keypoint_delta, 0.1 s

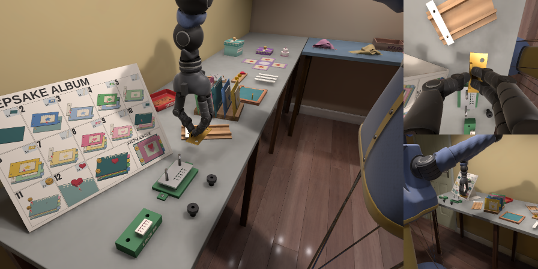R -18 397 668, 5 100 -2, 91 -6 -42, 0, tips 0 -12 175, 15 10 178, -15 10 178. Base. Camera 509, 1 54 84, 100 -1 0

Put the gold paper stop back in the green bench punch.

R460497466502500501502500501t500528484i500478489m500479489 B500500500
